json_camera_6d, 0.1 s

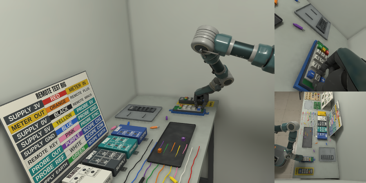R 358 87 1274, -1 90 43, -90 -20 39, 5, tips 15 33 124, 16 60 126, 7 45 63, -10 43 56, -22 42 51. Base. Camera 561, -10 -94 -32
{"arm": {"position": [0.358, 0.087, 1.274], "rotation": [-0.432, 0.379, -0.818, -0.902, -0.196, 0.386], "gripper": 0.005, "thumb": [0.015, 0.033, 0.124], "index": [0.016, 0.060, 0.126], "middle": [0.007, 0.045, 0.063], "ring": [-0.010, 0.043, 0.056], "little": [-0.022, 0.042, 0.051]}, "base": [0.000, 0.000, 0.000]}

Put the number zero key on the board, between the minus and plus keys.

{"arm": {"position": [0.359, 0.087, 1.274], "rotation": [-0.432, 0.381, -0.818, -0.902, -0.195, 0.385], "gripper": 0.007, "thumb": [0.015, 0.031, 0.124], "index": [0.016, 0.061, 0.125], "middle": [0.007, 0.045, 0.063], "ring": [-0.010, 0.043, 0.056], "little": [-0.021, 0.041, 0.052]}, "base": [0.000, 0.000, 0.000]}
